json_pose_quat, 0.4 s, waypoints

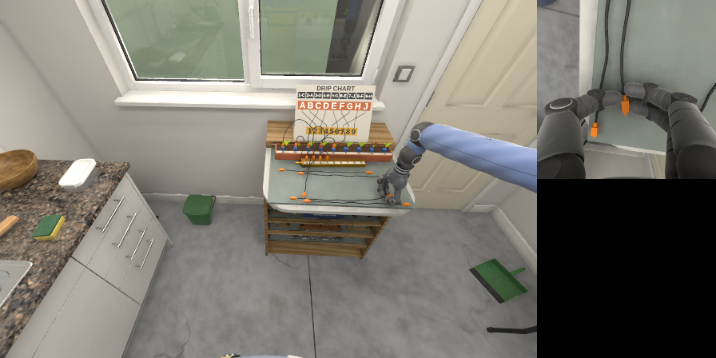R 833 -542 857, 1 0 -100, 99 12 1, 6, tips 0 -18 159, 15 6 160, -15 16 160. Base. Camera 138 -8 1712, 68 2 -73, 2 -100 -1
{"arm": {"position": [0.833, -0.542, 0.857], "rotation": [0.001, 0.662, 0.750, 0.003], "gripper": 0.006, "thumb": [0.000, -0.018, 0.159], "index": [0.015, 0.006, 0.160], "middle": [-0.015, 0.016, 0.160]}, "base": [0.000, 0.000, 0.000]}

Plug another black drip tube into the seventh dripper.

{"arm": {"position": [0.833, -0.542, 0.881], "gripper": 0.000, "thumb": [0.000, -0.011, 0.156], "index": [0.015, 0.003, 0.158], "middle": [-0.015, 0.011, 0.158]}}
